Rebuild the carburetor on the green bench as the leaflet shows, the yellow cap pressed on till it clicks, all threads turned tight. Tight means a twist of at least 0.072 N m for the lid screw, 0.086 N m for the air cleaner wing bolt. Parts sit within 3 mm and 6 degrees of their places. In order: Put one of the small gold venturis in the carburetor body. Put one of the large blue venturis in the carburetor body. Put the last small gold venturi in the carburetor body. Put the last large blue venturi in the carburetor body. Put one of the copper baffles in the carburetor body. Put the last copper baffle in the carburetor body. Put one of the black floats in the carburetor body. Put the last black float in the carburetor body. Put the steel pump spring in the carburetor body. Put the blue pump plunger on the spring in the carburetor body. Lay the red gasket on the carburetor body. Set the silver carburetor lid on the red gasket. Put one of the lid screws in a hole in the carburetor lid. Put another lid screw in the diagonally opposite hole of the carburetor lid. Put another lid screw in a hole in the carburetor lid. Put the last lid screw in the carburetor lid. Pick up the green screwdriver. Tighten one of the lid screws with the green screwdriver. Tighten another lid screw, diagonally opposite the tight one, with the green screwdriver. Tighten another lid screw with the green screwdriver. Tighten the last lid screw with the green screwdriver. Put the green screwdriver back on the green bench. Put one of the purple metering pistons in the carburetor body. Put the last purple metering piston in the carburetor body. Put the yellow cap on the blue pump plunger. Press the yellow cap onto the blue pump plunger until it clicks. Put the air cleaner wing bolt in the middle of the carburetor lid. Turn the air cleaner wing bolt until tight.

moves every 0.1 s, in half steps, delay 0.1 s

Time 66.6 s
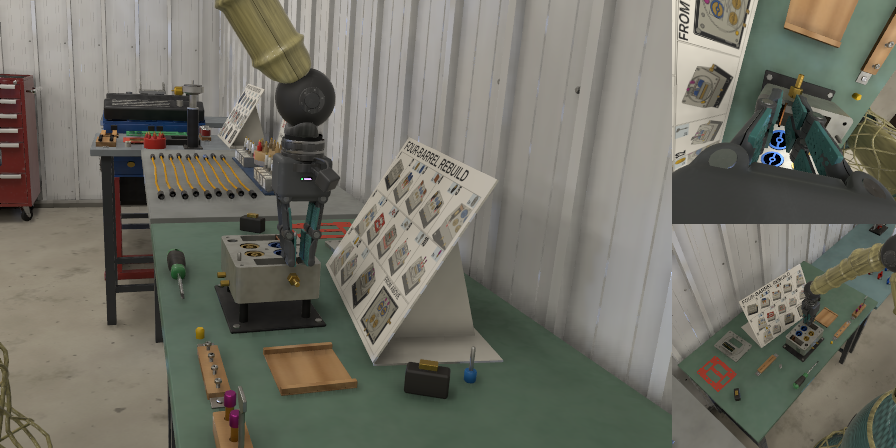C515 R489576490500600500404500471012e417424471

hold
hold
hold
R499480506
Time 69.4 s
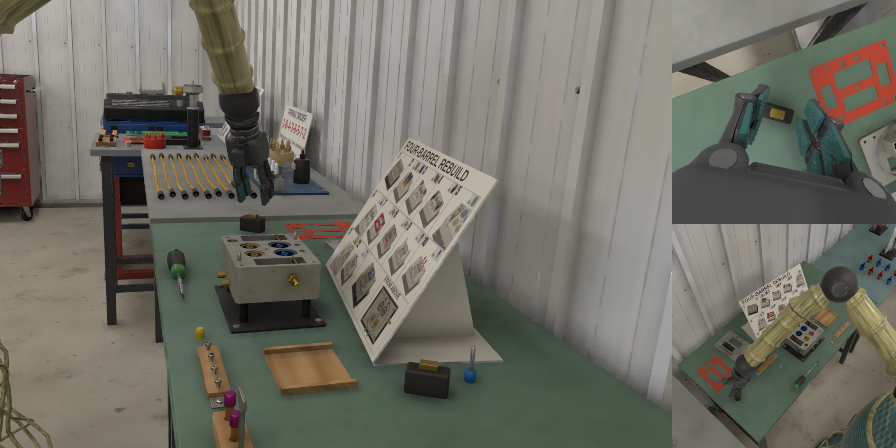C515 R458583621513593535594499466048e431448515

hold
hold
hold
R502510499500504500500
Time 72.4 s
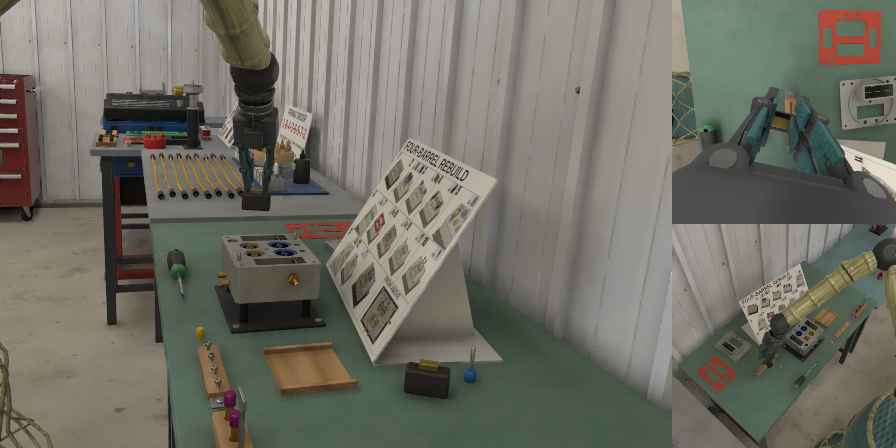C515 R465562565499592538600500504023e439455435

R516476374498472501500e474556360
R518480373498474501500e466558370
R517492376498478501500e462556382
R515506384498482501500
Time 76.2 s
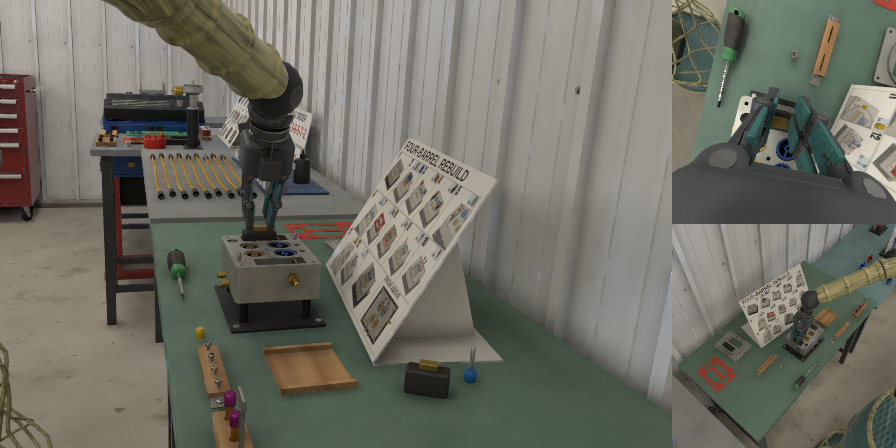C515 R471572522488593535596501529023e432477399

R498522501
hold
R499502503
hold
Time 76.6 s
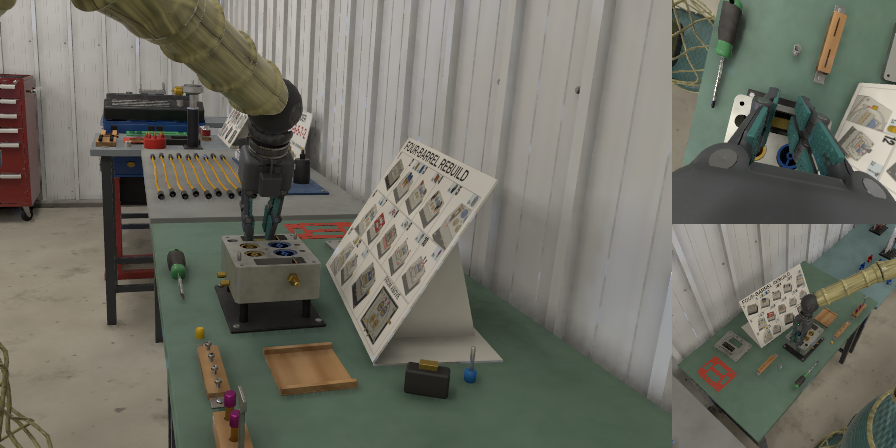C515 R471576522489593536596500529023e433478400

hold
R500498500502500499510
R500498500502500499506
hold
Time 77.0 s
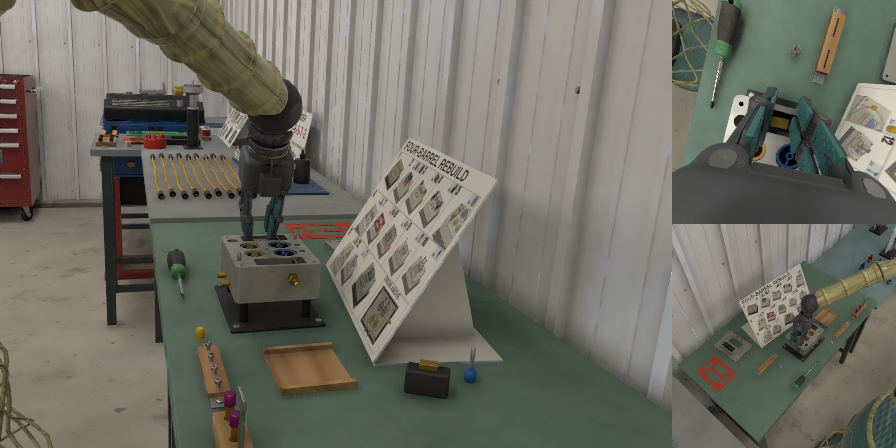C515 R471576522489593536596500529030e433478399

hold
hold
R498500501
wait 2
R500478493
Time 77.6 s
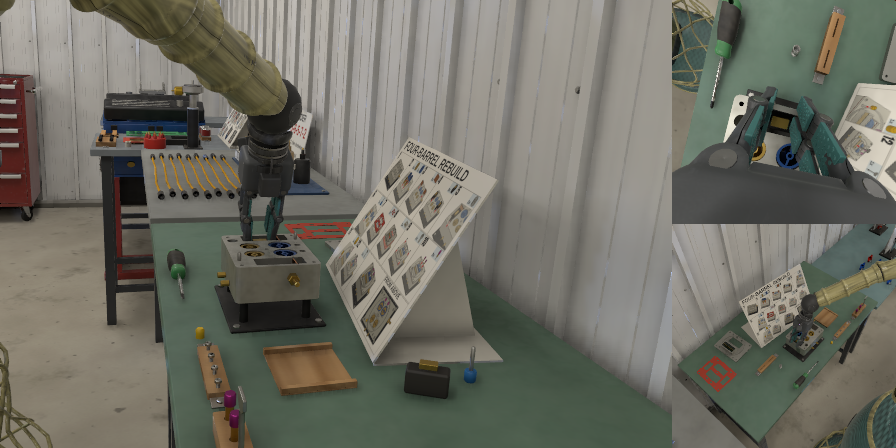C515 R471576522489593536596500529029e433478399

R503458479497502499500
R512456448492506495500
R524468414487510491519e451494448
R535482393481516488500e447496446
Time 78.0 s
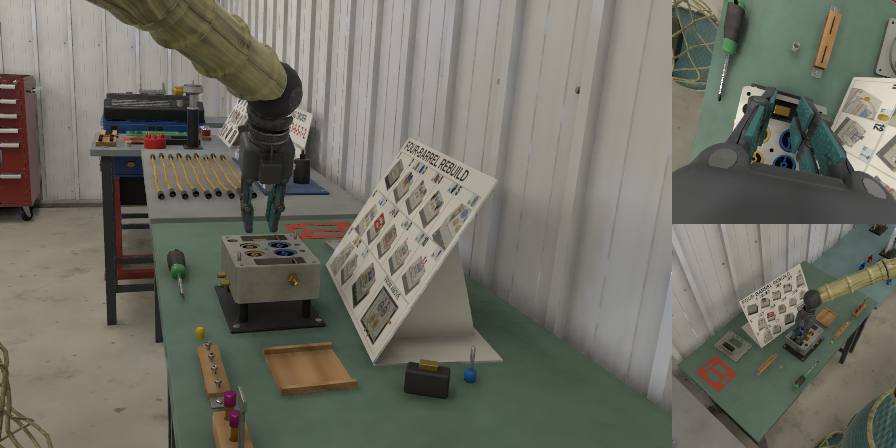C515 R473568514492594533596498527029e425476391

R544492385477520486500e452494457
R553498389473520484500e460488471
R557500391472520485500e471486483
R563506393470520486500e481486493
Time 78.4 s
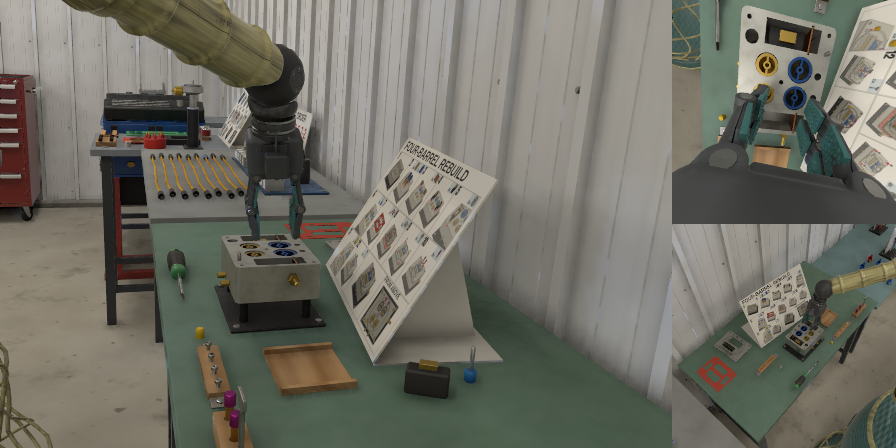C515 R483567490506598518599491514048e416475383

R568510394471520487500e491486501
R573512398469518489500e502482511
R576512403469518489500e511480521
R582516409469518489500e523480533
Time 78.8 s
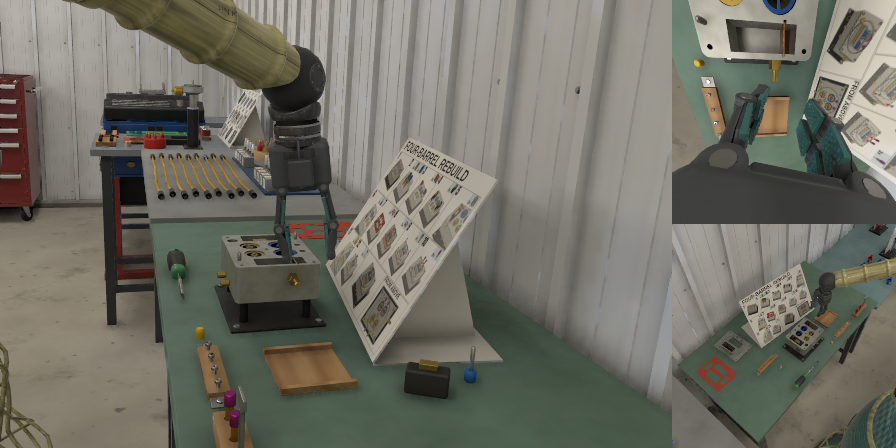C515 R497569467515599496599485503048e415472384

R586520415468516490500e535482544
R590524418469516491500
R593528426469516491500
R591534434474512493500e556500564
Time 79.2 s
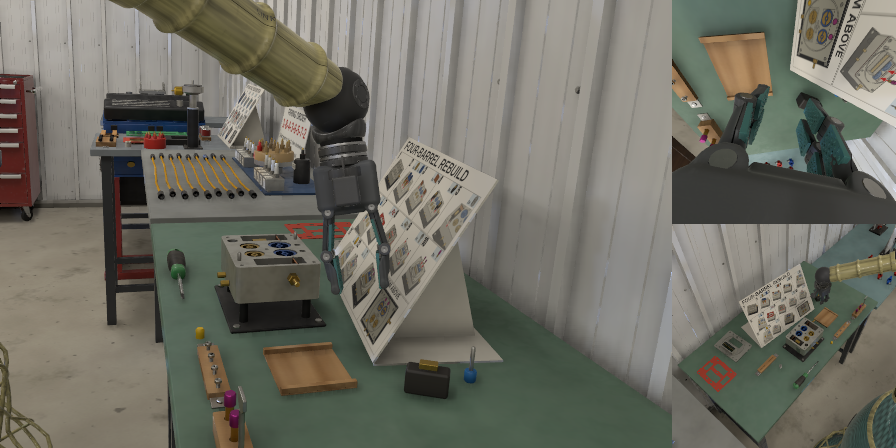C515 R516574448519594473597479494048e424469395

R585540444480510494500e556516555
R563544461486506497500e546522540
R537540479
R515524493
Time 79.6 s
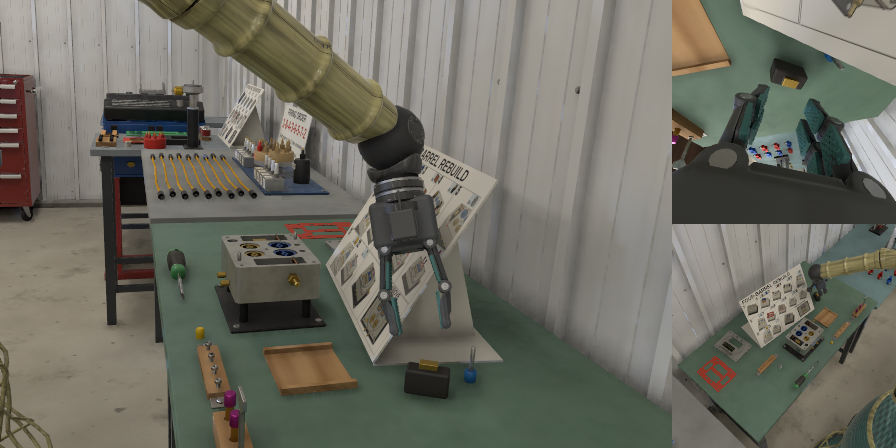C515 R532583438519590460597476491048e433473404

hold
hold
R499500503499500498500
hold
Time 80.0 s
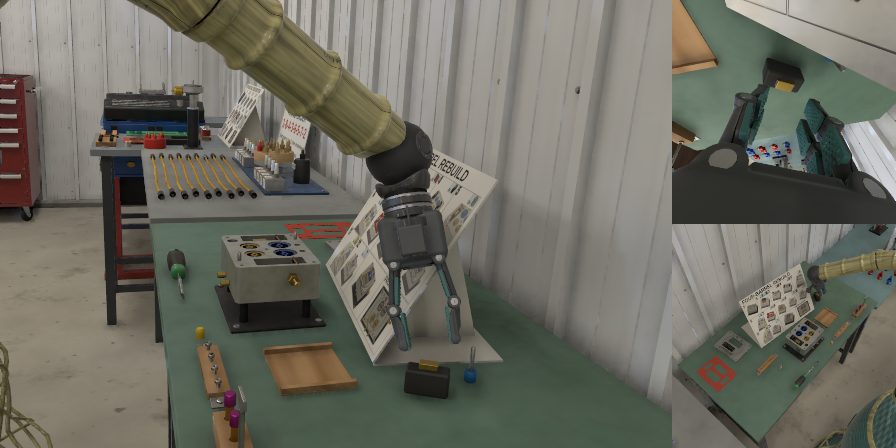C515 R533584437520589460596475491048e434473404

R499506498
R497516495500502500500
R497524495500504500500
R499524498
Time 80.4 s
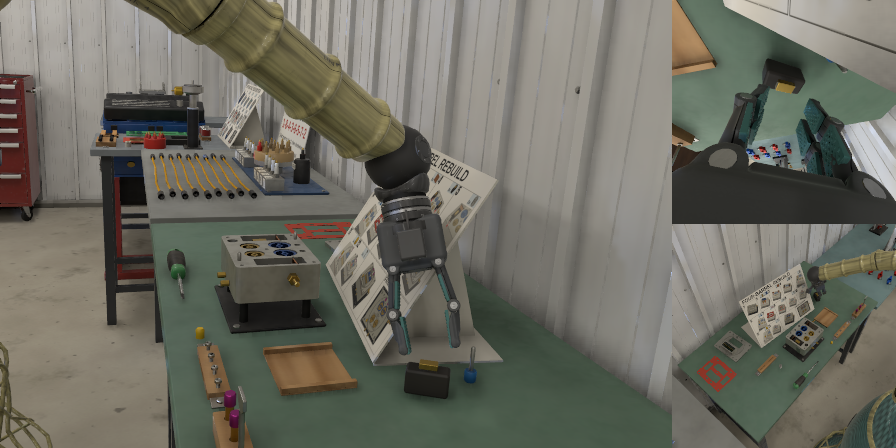C515 R532587436519589459596475490048e435474405

R499514503
hold
R498502501
R500502500500500500460
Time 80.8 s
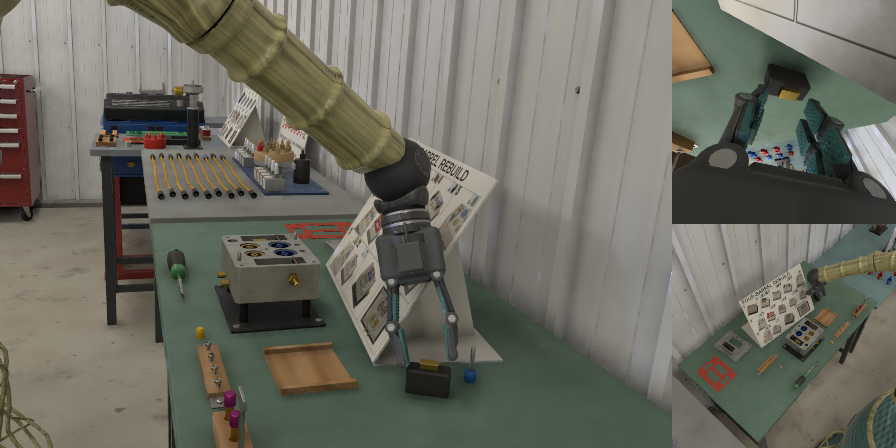C515 R532590436519589459596474490048e435475405

R500502500500500500460
R500500500500500500460
R498500501500500500463
hold
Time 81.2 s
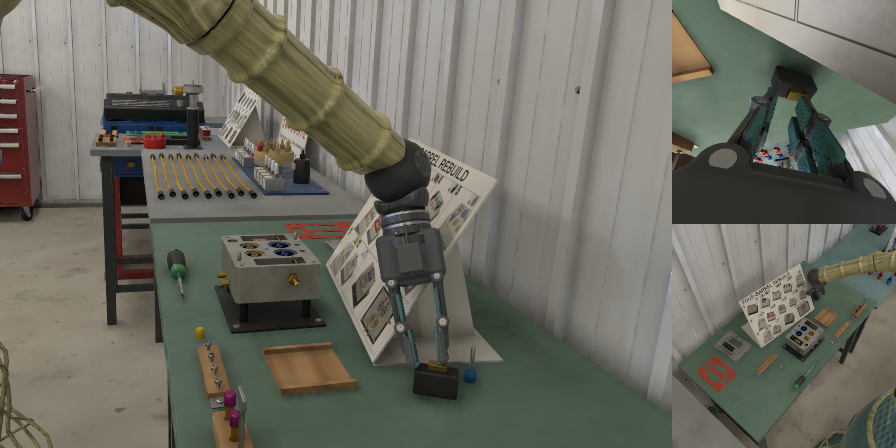C515 R533590436519589459596475490007e435475405

hold
R500502500
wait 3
R500494500e498502497
R500488500500500500540e495498496
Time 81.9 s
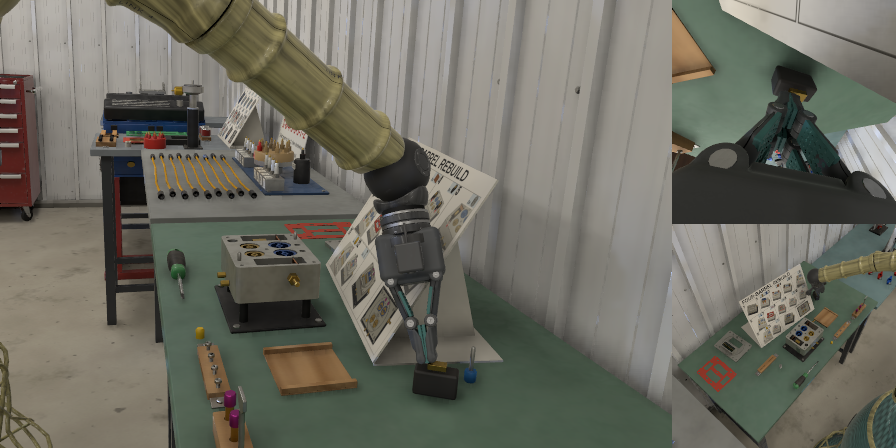C515 R532590436519589459596475490000e435475405

R500488500500500500540e496498498
R498492501499500498540e499500498
R499496503499500498521
hold
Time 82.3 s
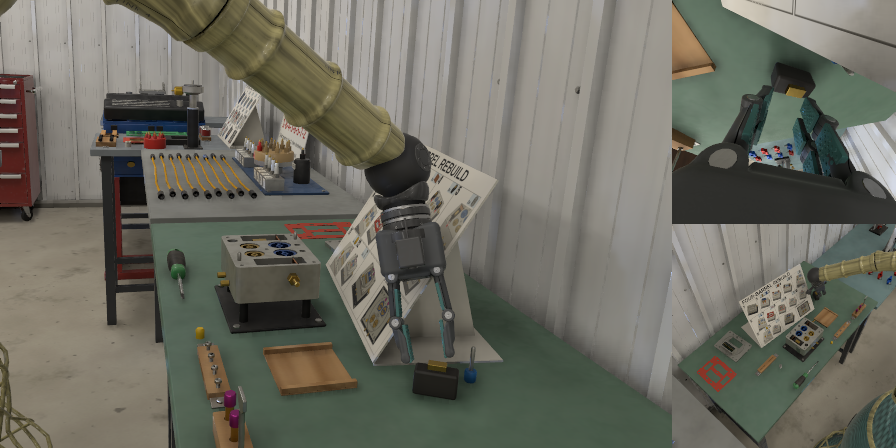C515 R532588436520589459596474490047e434475404

R500500500
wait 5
R498498501
hold
hold
R499480503
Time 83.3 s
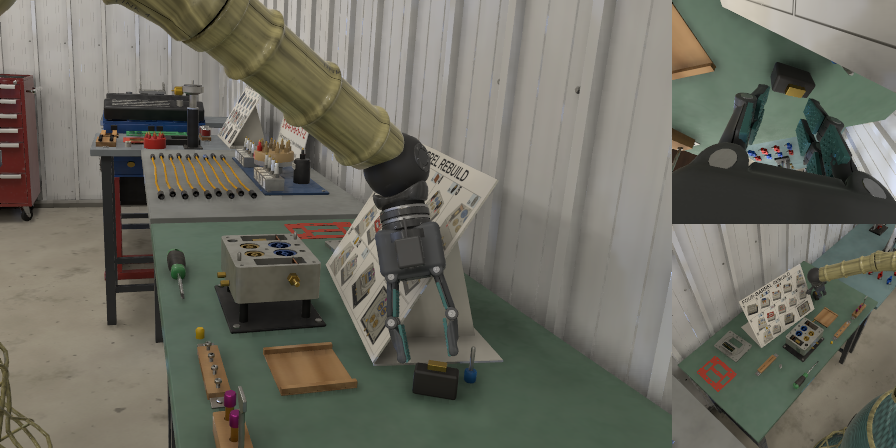C515 R532588436520589459596474490048e434475404

R499466503
R498478501
R498500501
R500508500
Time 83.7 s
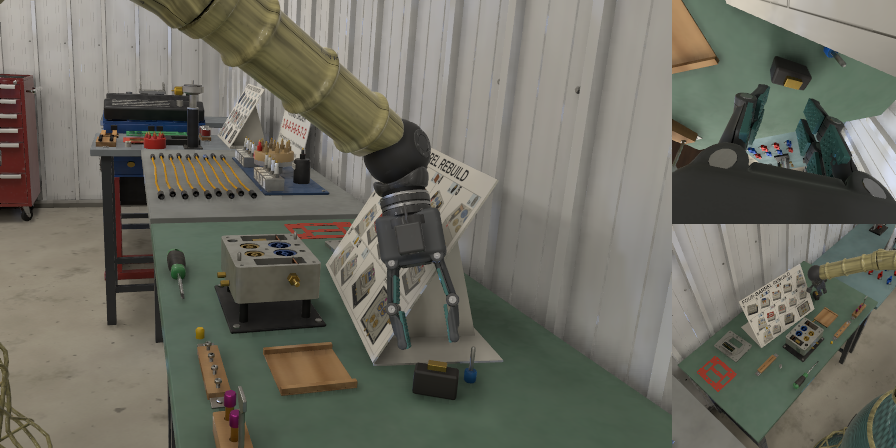C515 R532584436520589459596474490048e433473404

hold
hold
hold
R508510502500502500500
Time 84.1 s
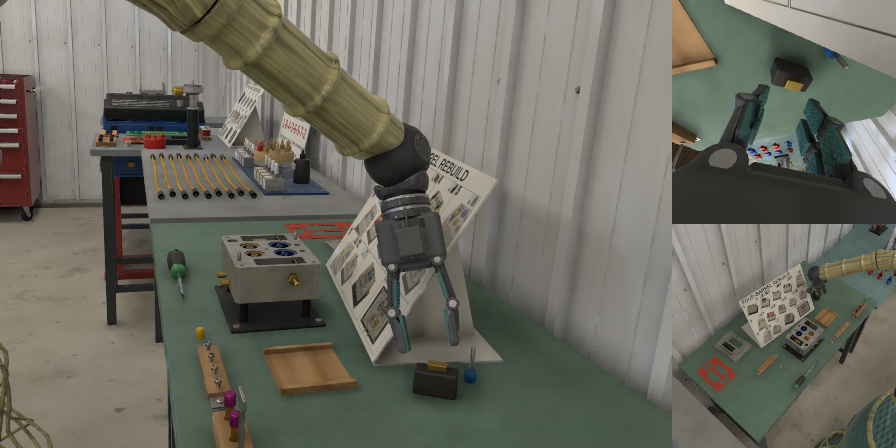C515 R532585436520589459596474490048e433473404

R517520501500504500500
R514524500
R506518501e509514504
R498510501500500500500
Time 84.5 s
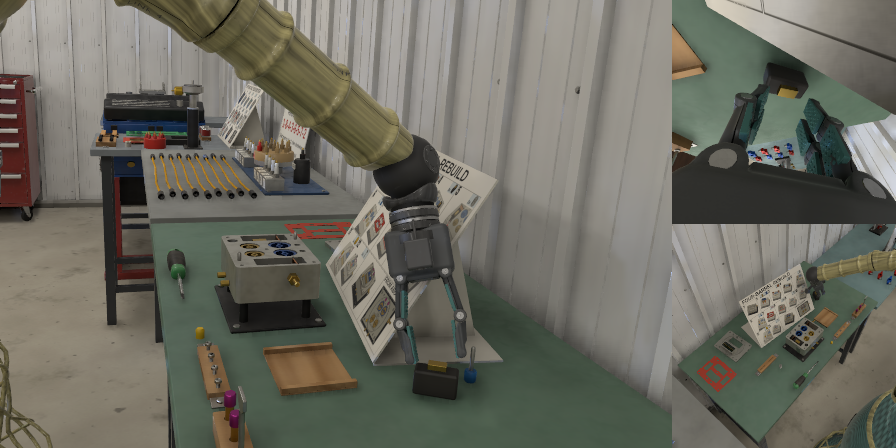C515 R535589436519589459596474488048e437475407

hold
R500500500500500500460
R500500500500500500460
R500500500500500500460
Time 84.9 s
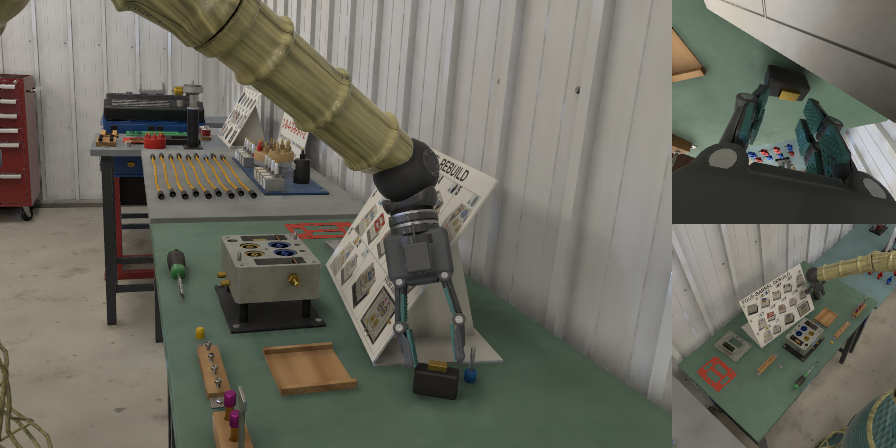C515 R535590436518589459596475488029e437476406

R500500500500500500471
hold
hold
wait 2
R500492500
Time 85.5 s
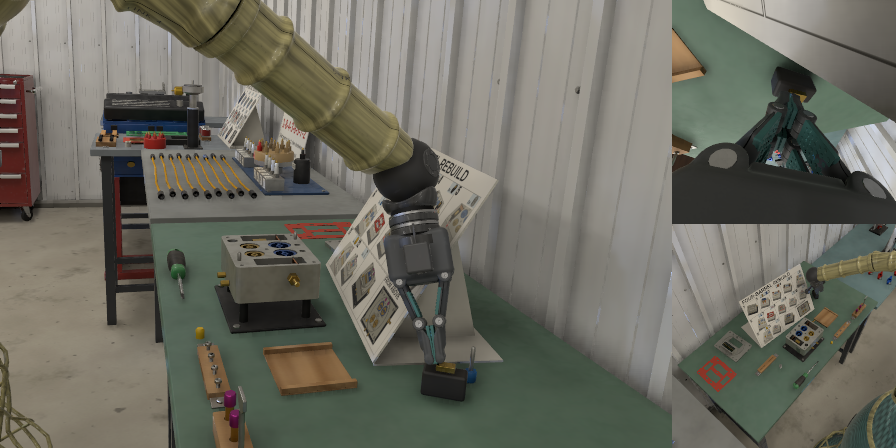C515 R535590436519589459596475488000e437476406

R500486500498500501540
R498488501497500499540
R498494501499500498540
R498498501500500500527
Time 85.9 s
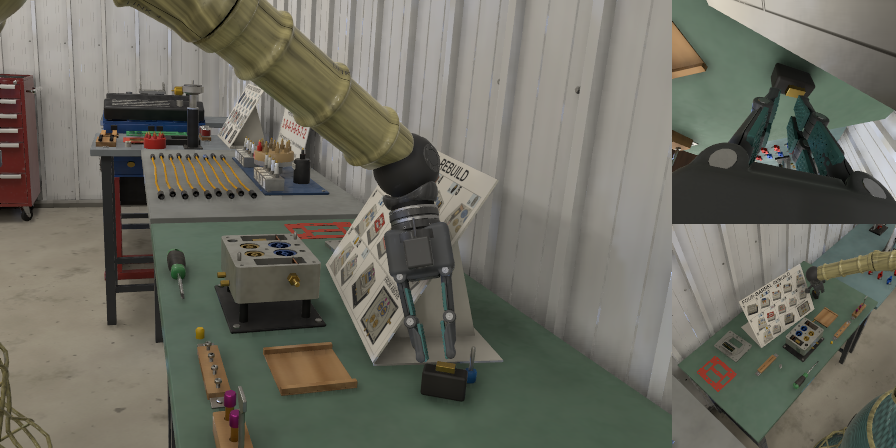C515 R535588436519589458596474488042e436475406

hold
hold
hold
hold
R501472502
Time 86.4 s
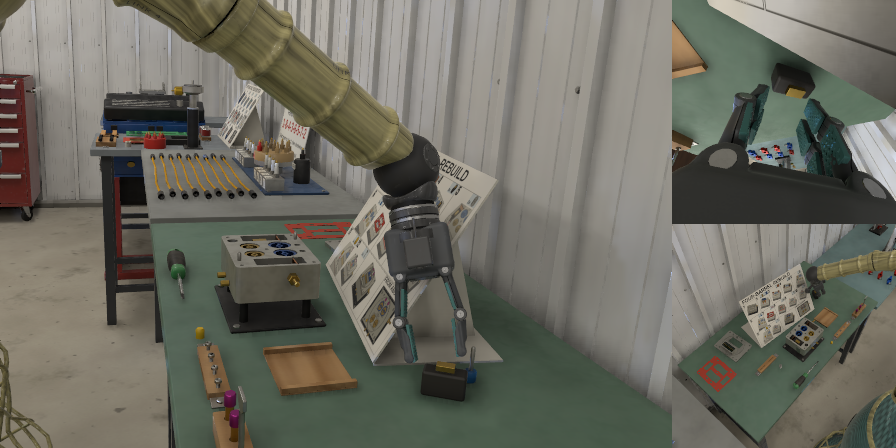C515 R535588436518589458596475488048e436475407

R501444502e485482491
R498426501e477476486
R497430499e479476489
R498458501
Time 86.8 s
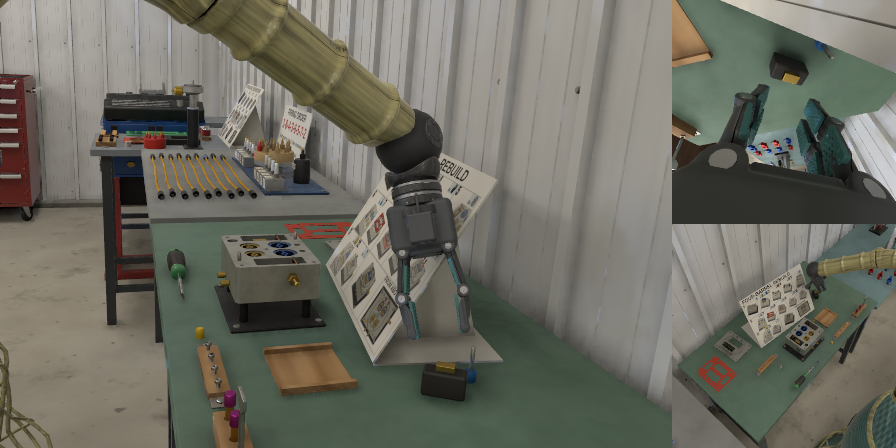C515 R535576436519589459596474488048e432470404

R501486502
hold
hold
hold
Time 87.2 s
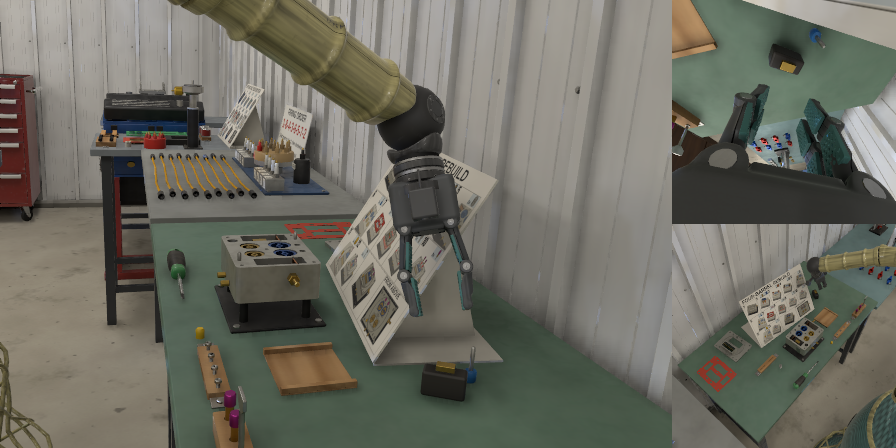C515 R535573436518589459596475488048e432469404

Re500480519
R498500501e500460538
Re501454547
Re502456548
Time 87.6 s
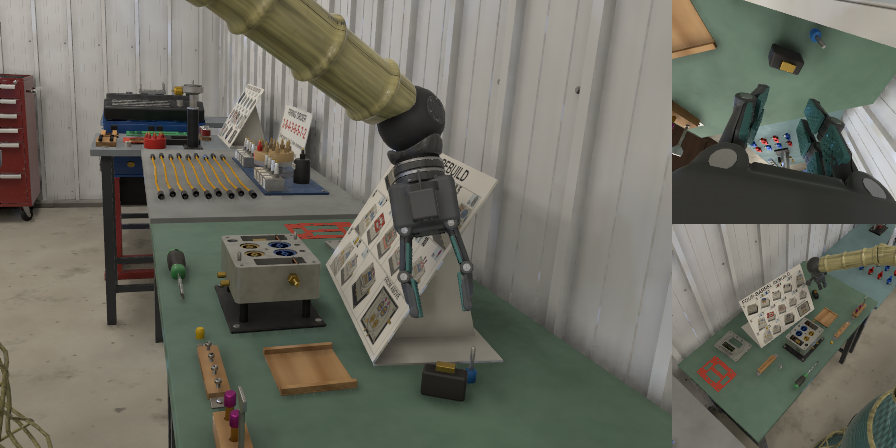C515 R535573436519589459596475488048e432463411

Re503456550
Re502458553
Re502462556
Re502466553
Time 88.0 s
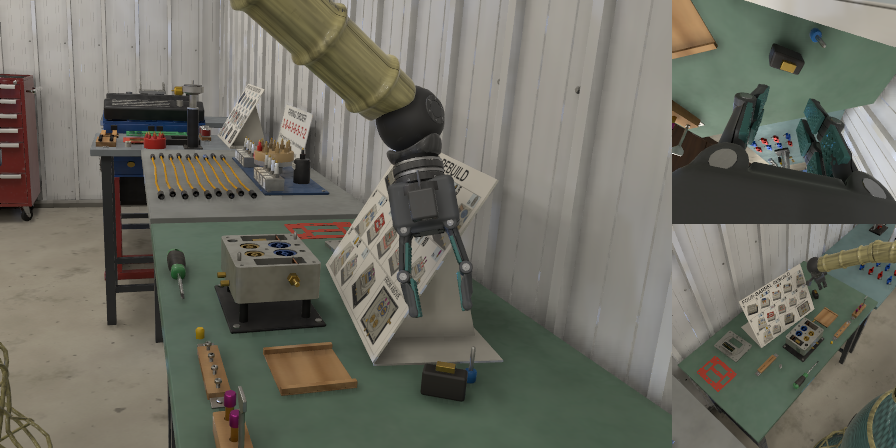C515 R535573436519589459596475488048e432454422

hold
hold
Re499498506
hold
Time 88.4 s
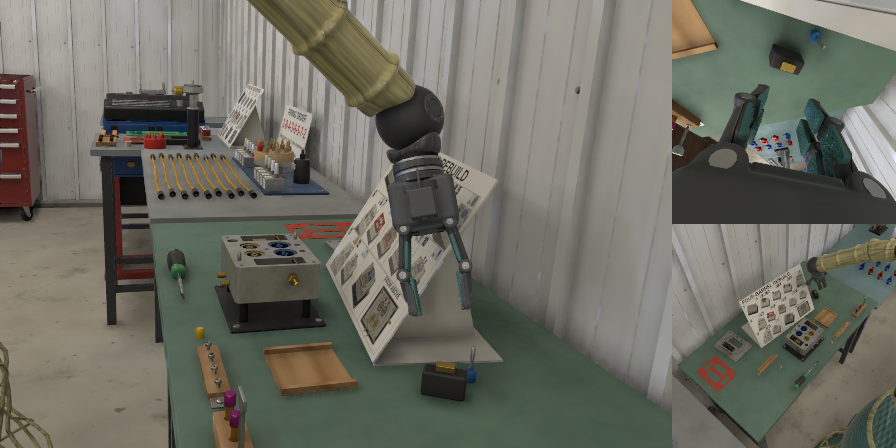C515 R535573436519589459596474488048e432451426

hold
R499494503500504500500
R499480503501518502500
R500464504501536502500
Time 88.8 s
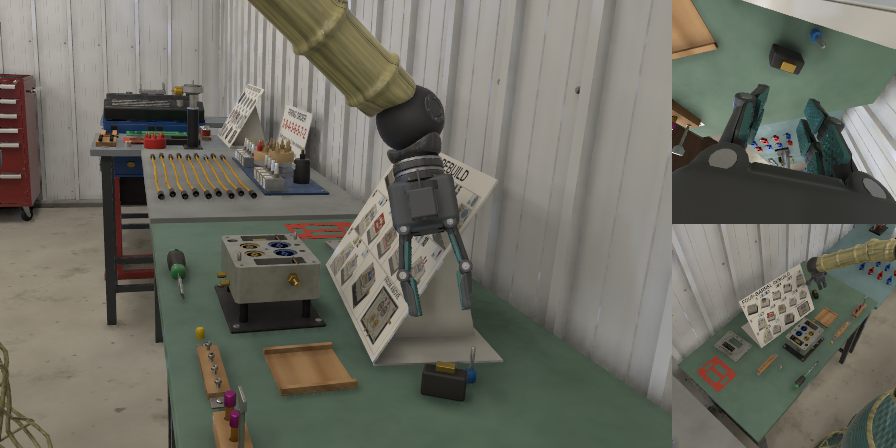C515 R535572436517589458596475485048e433451428

R500456507502562503500e521504537
R500456507503582505500e531518542
R503460508504590507500e537528540
R503462508504592507500e535532533
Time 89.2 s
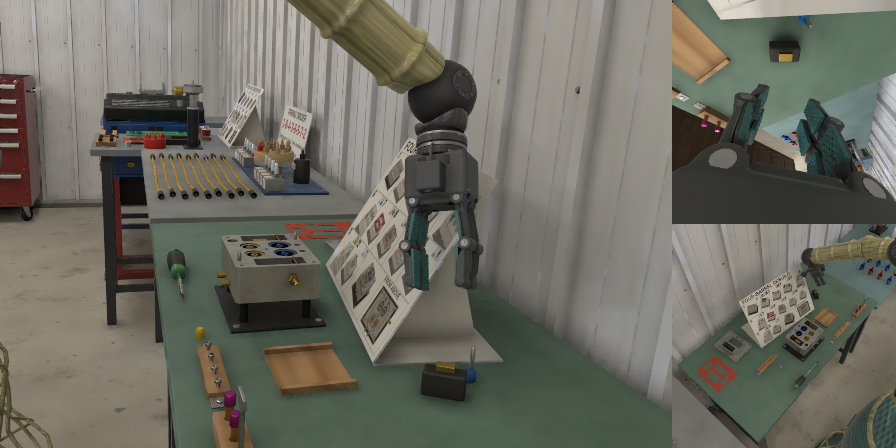C515 R535563437493590458578478441048e438453436

R501464509505588504500
R500468512507582503500
R502488511507574503500
R504512510506570501500
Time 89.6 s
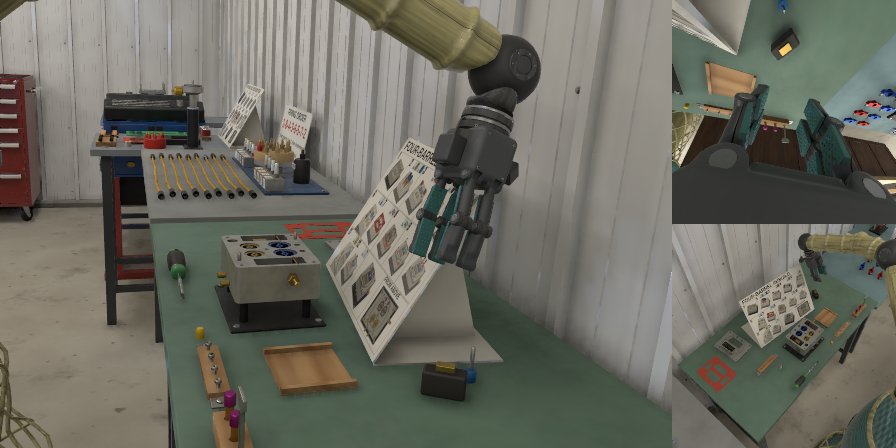C515 R536556439468592476527484405048e444460439

R504530507504576500500e517540482
R501536506506586499500
R499538503508592497500
R499538506507592496500
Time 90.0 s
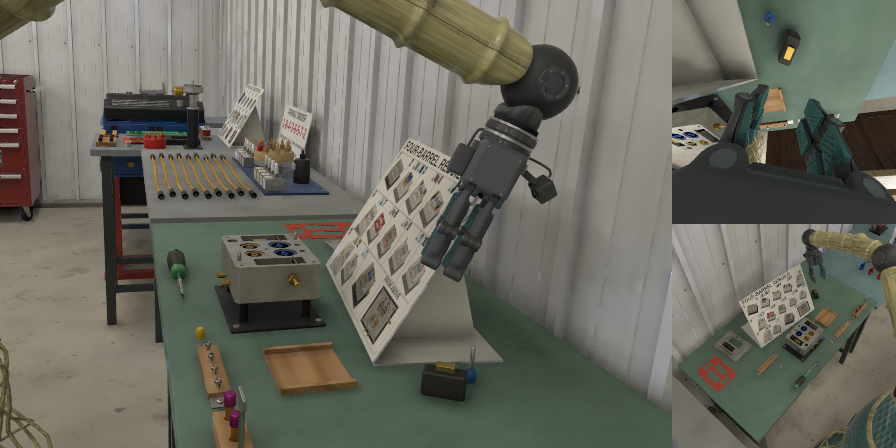C515 R536562441461592502468488406048e446467434

R500538504506592494500
R500538504506592494500e472490447
R501538502505594492500
R501538502504592491500
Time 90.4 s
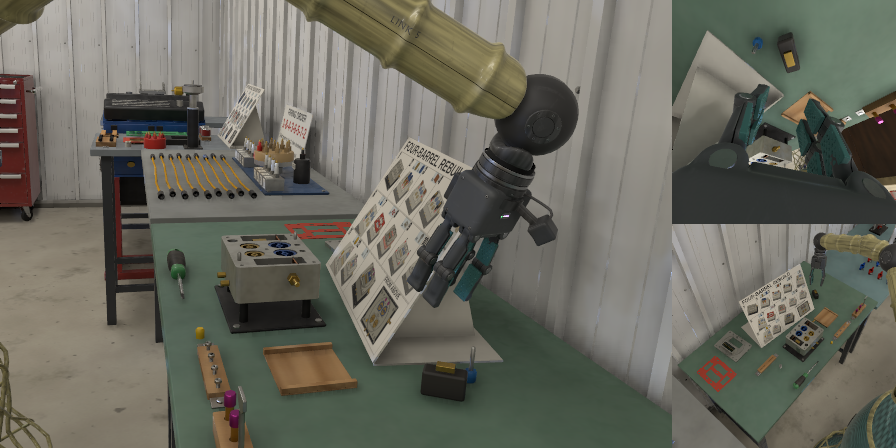C515 R537571442475593529414493449048e441465425

R501538502502590492500
R501538502500584493500
R500540500500564493500
R498538497499540494500
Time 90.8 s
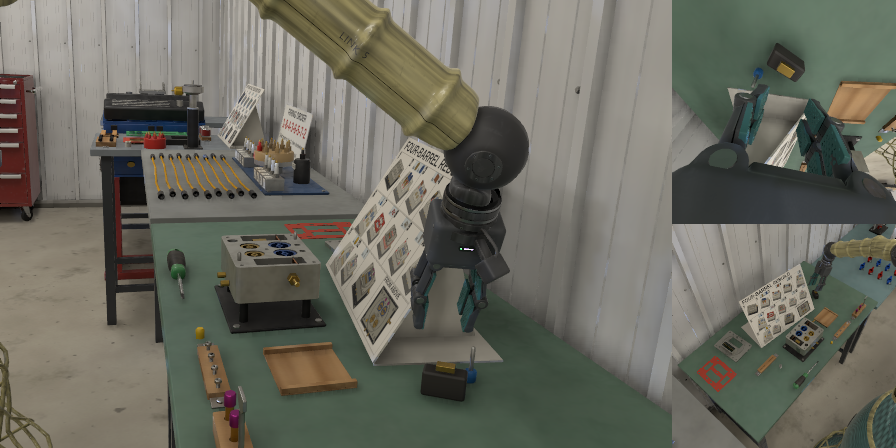C515 R538580442502593538401498510048e436459422

R498524497498520497500
hold
R498500504
R499498503500498500500
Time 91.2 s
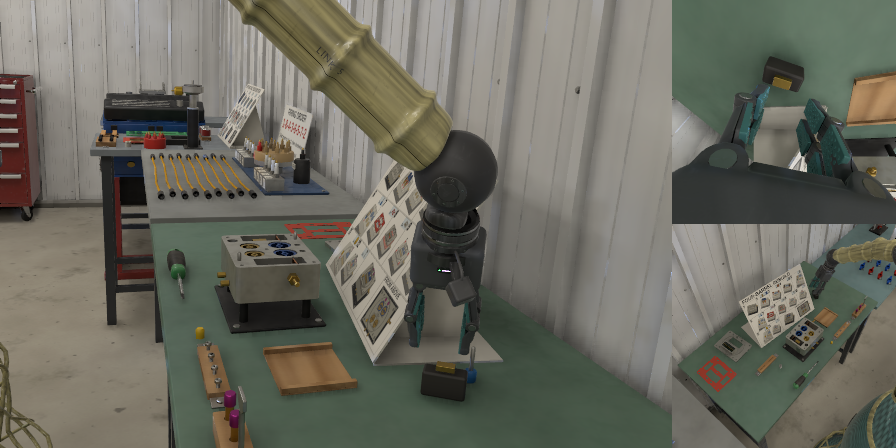C515 R537584441509593536403500524048e436458423

hold
hold
R509512499500504500500
R517522497500506500500e515524498
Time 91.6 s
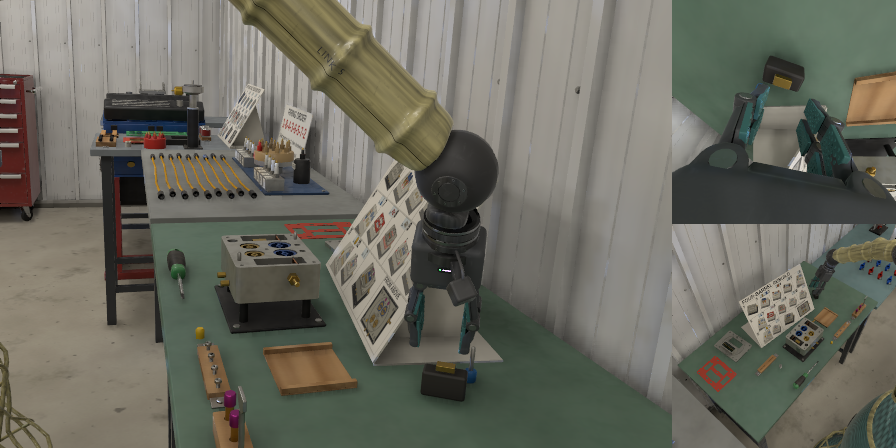C515 R538584441509593537403500524048e436459423

R515526498500504500500e512522497
R506520499500502500500e508514497
R498510501
hold
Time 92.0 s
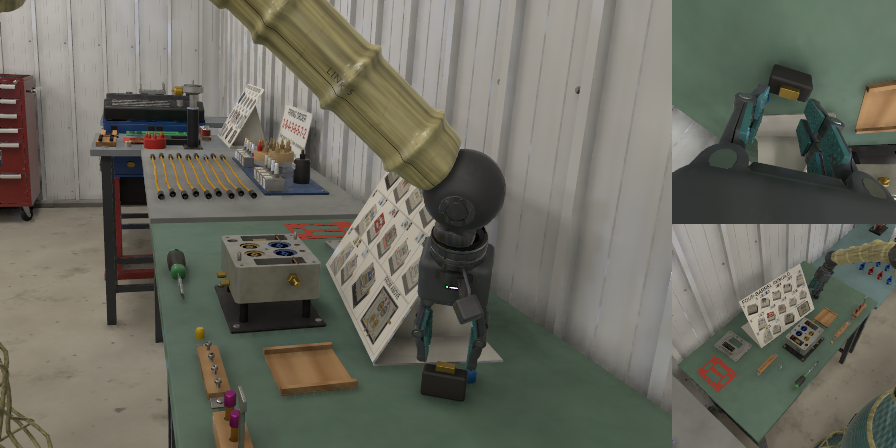C515 R540590441509593536404499526048e439463422

hold
R500500500500500500460
R500500500500500500460
R501498502500500500460
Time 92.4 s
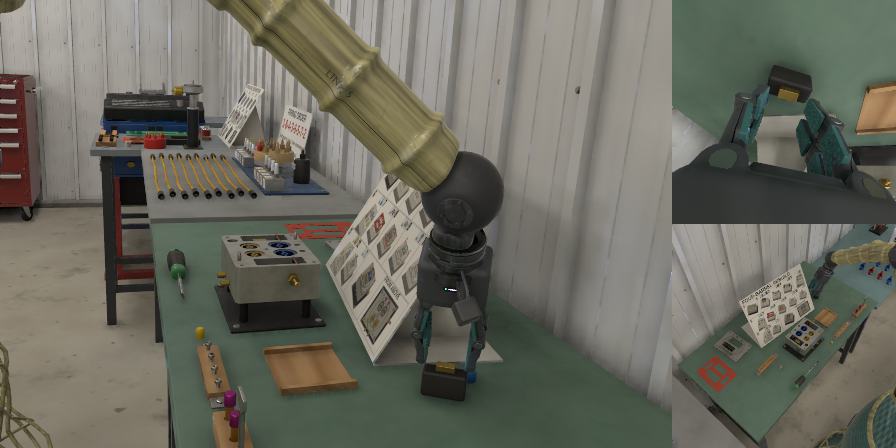C515 R540590441510593536404500526034e439463422

R499496503499500498477
R498498501
R498498501500500500500
hold
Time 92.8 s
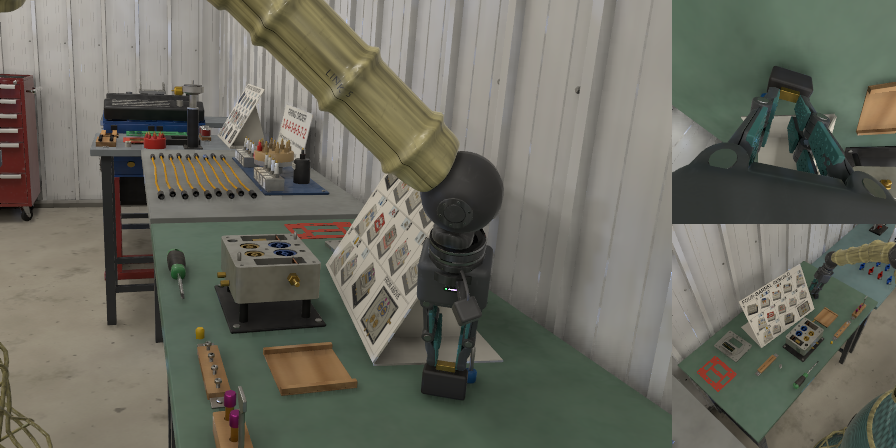C515 R540590441510593536404500526023e439463422

hold
hold
hold
R487474501
R470446505500496500500
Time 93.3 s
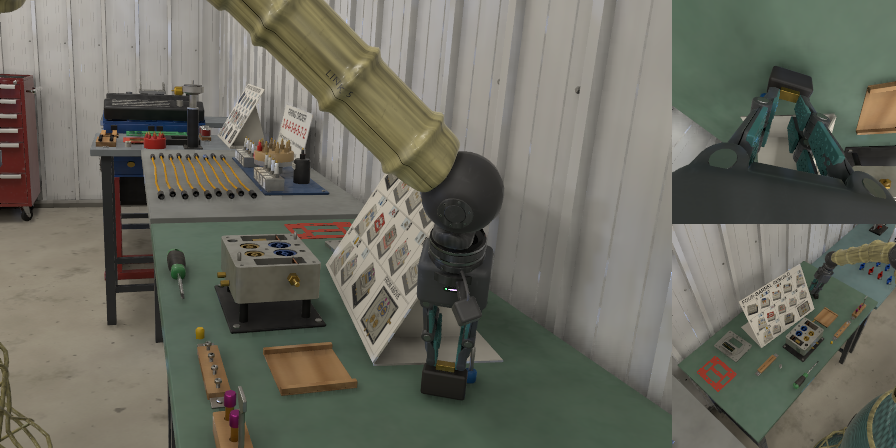C515 R540589441510593536404500526023e437461422

R436428514500488500500
R407428528498480501500
R394436538498476501500
R392442546499474503500e429432488
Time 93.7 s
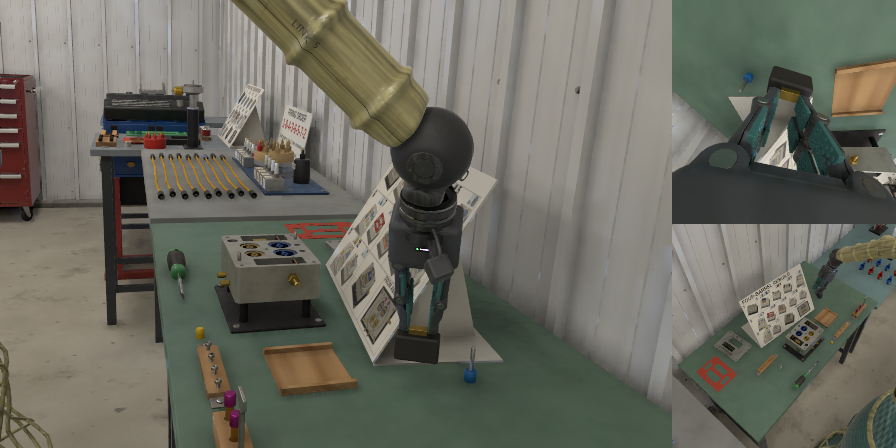C515 R525575445507593537401501516023e424445420

R395448558502474503500
R397452569501472502500
R402458580499472503500
R408460586499472503500
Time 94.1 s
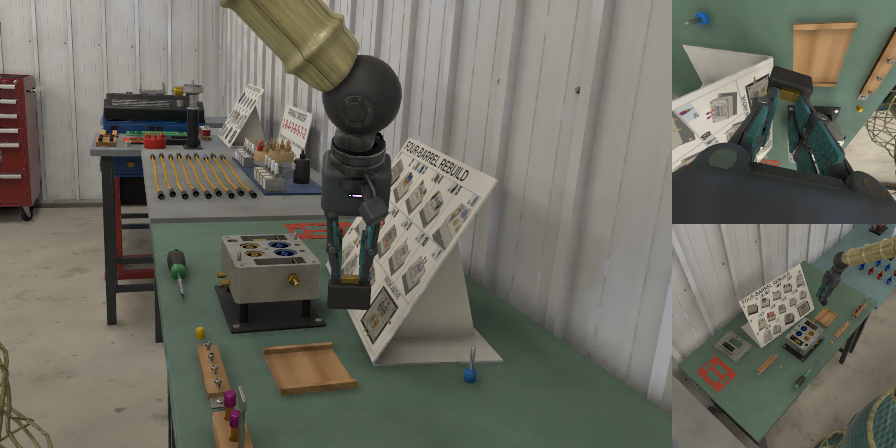C515 R503564458500593537400501497023e410432421

R416466595499472503500e464462525
R424476602501474502500
R437490607501476502500
R451504603501482502500
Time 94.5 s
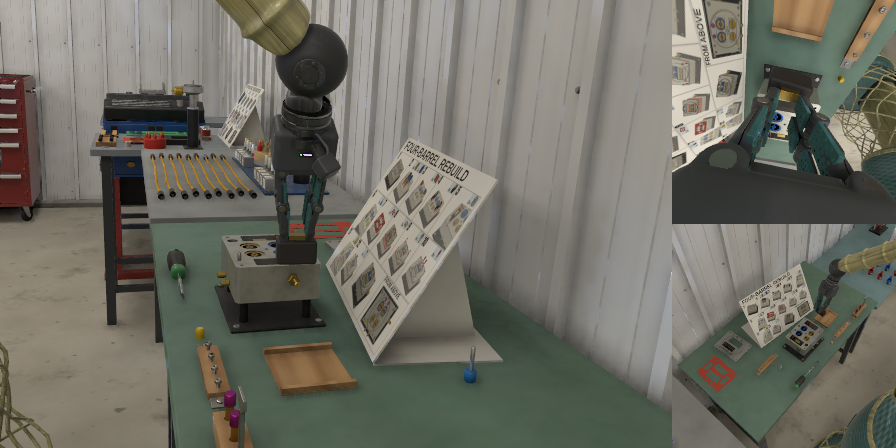C515 R485558479492593536403501478023e404425429

R470524573501490502500
R485536536
R497526511e519514493
hold
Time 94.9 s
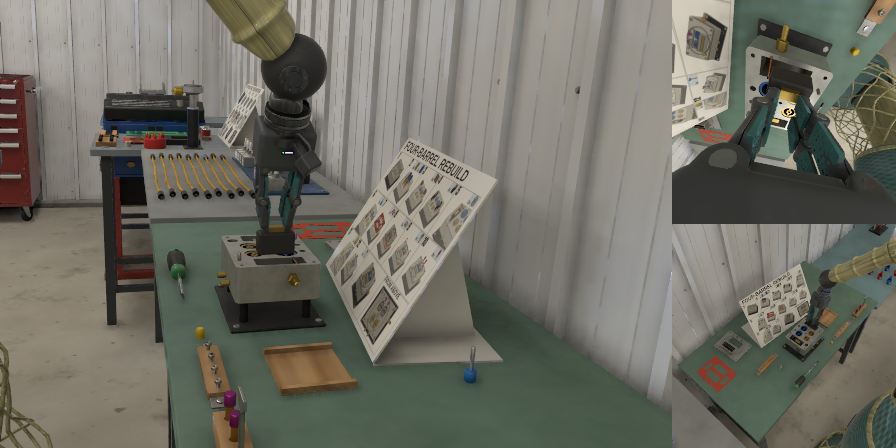C515 R480563492489593536404500471023e408426433

R498500501
hold
hold
hold
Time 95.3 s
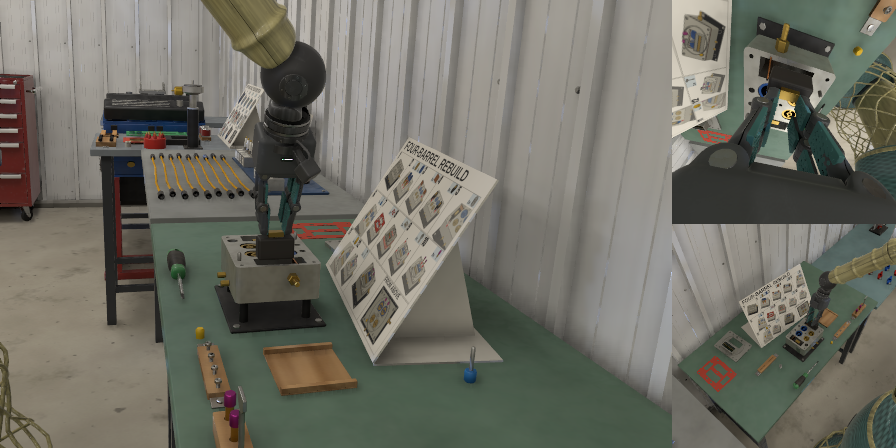C515 R480563492489593536404500471023e409426432

hold
R500500500
hold
hold
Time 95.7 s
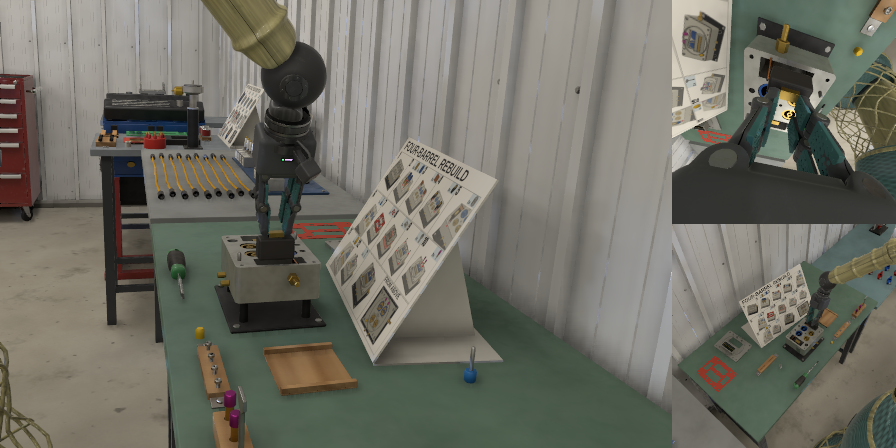C515 R480563492489593536404500471023e409426432

R501502502
R499504503
R499506503500498500500
R498508501
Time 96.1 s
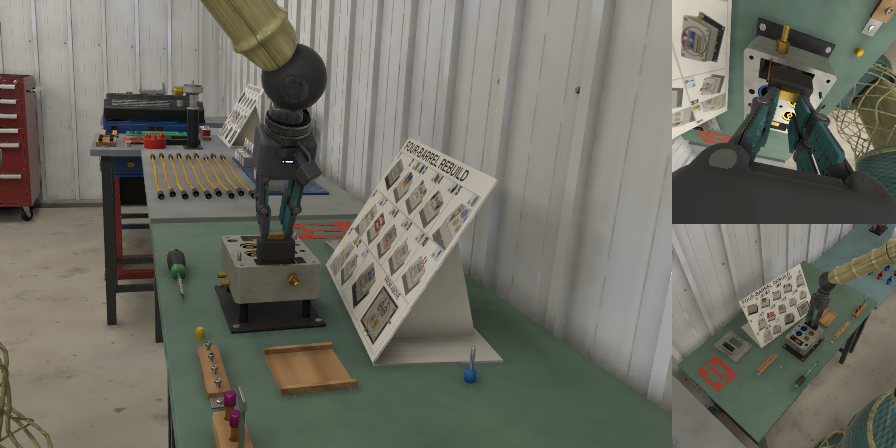C515 R480564492489593536404500471023e410426433

R500506500
hold
hold
hold
hold
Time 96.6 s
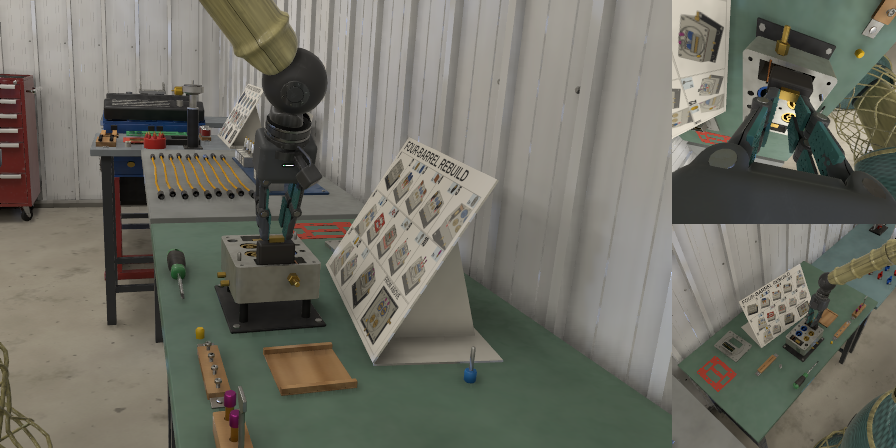C515 R480565492489593536405500470023e410427432

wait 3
R498514501
R498530501
R499540503
R499538503
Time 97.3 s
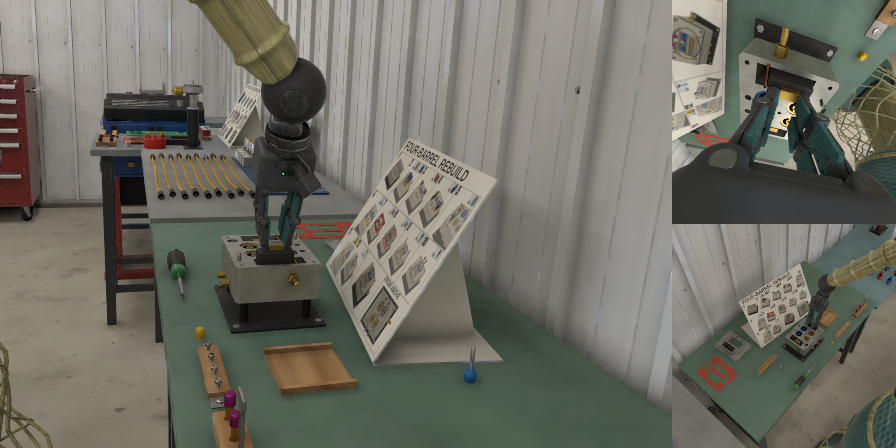C515 R480571492489593536405500470023e414429433

R498530501
R497520499
R500510500
hold
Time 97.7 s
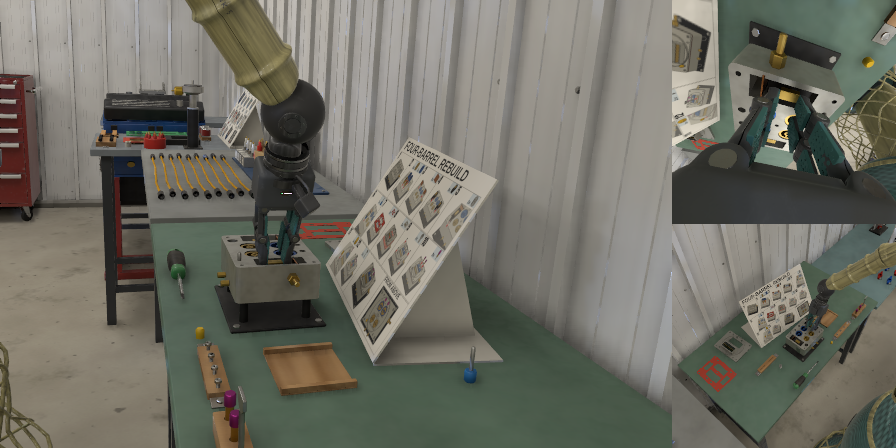C515 R480576492489593536404500470023e417432433

hold
hold
R498500501500500500510
R498500501500500500506
hold
